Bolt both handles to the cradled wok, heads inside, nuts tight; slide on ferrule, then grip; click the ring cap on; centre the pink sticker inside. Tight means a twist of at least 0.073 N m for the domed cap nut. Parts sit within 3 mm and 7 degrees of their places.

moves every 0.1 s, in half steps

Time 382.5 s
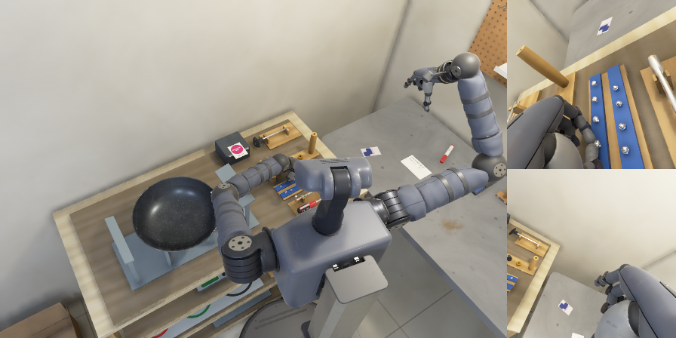C552 R635735505500600500466500594072t515488623i515606624m506544574r490540566l479539559e676744439 L548867520500600500438500422000t517464606i519449608m506455566r490458558l478459553e478797447

L500502500t500503500i500498500m500500499l500500499
L500502500t500504500i500496500
Lt500506500i499493500m500500501r500500501l500500501
Lt500504500i499491500m500501505r500500503l500500503
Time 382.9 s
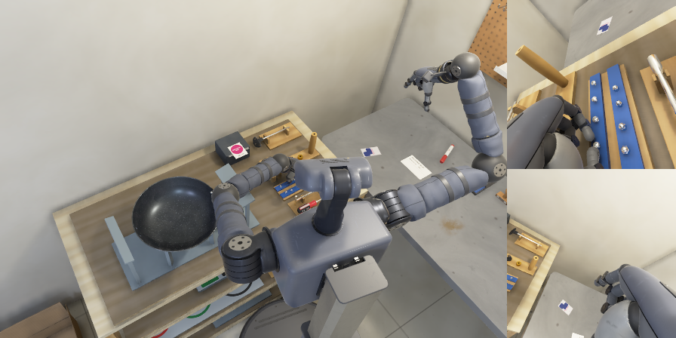C552 R635735505500600500466500594072t515488623i515606624m506544574r490540566l479539559e676744439 L548867520500600500438500422005t517469606i519443607m506455565r490458559l478459553e479797447

Lt500500501m500500506r500500504l501502505
Lm500500506r500500504
Lm500500505r500500502l500500502
Lt500496500i500504501m500501504r500501504l501500503
